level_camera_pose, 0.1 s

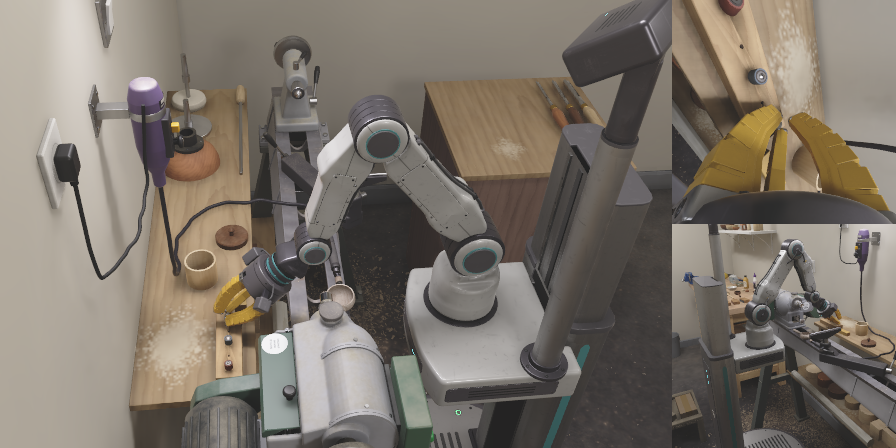R -194 1078 962, -71 70 -10, -69 -72 -10, 12. Camera 1123, 2 66 75, 100 -2 0
R451769491429570490431428490012

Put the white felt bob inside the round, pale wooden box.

R451767491429570489431428490009
